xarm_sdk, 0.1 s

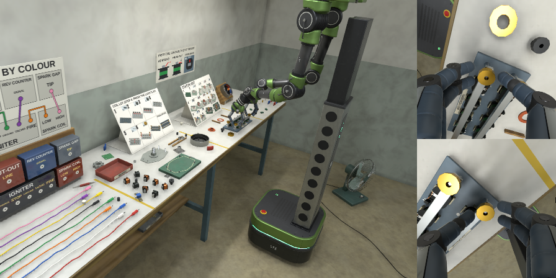R 475 -108 63, -2 -2 -100, -65 -76 3, 32, tips 0 -26 146, 12 23 146, -12 23 147. L 471 123 63, -1 -1 -100, 94 34 -2, 32, tips 0 25 145, 12 -25 147, -12 -24 146. Base. Camera -369 1946 914, 45 -78 -45, -84 -53 9
right.set_servo_cartesian([475.2, -108.3, 62.7, 178.5, 0.1, -40.2])
right.set_gripper_position(216)
right.move_thumb(0.0, -25.6, 145.6)
right.move_index(11.5, 23.5, 146.2)
right.move_middle(-11.5, 23.5, 146.6)
left.set_servo_cartesian([470.9, 123.3, 63.3, -179.1, 0.1, 110.0])
left.set_gripper_position(218)
left.move_thumb(0.0, 25.1, 145.2)
left.move_index(11.5, -25.1, 147.0)
left.move_middle(-11.5, -23.6, 146.2)
base.move(0.0, 0.0, 0.0)

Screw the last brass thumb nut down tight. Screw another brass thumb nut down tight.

right.set_servo_cartesian([477.7, -106.8, 63.2, 180.0, 0.0, -21.6])
right.set_gripper_position(238)
right.move_thumb(0.0, -27.4, 145.6)
right.move_index(11.5, 25.3, 146.1)
right.move_middle(-11.5, 25.6, 146.6)
left.set_servo_cartesian([473.4, 123.5, 63.8, -180.1, 0.1, 128.7])
left.set_gripper_position(242)
left.move_thumb(0.0, 26.9, 145.2)
left.move_index(11.5, -26.3, 147.2)
left.move_middle(-11.5, -25.2, 146.1)
